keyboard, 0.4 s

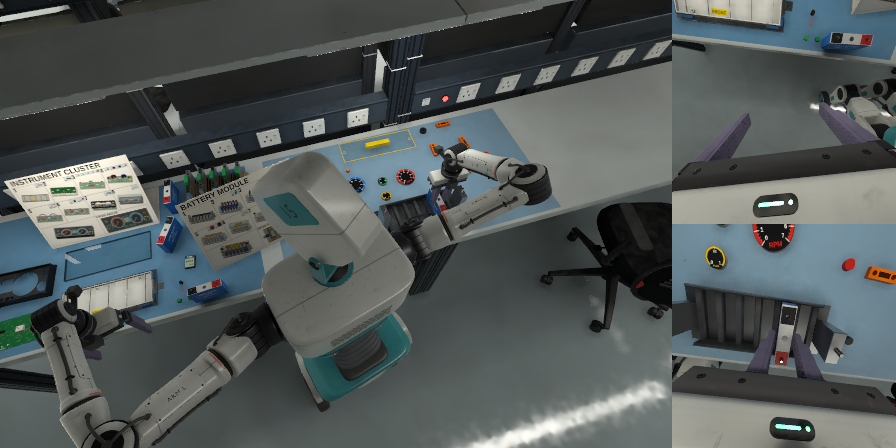R 363 1152 745, 0 100 1, 96 0 27, 33. L -612 983 186, 0 100 0, 86 0 50, 128. Base. Camera 2004, -3 87 48, 100 3 0

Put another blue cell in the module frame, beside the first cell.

R> a52 r45 s2 e1 z5
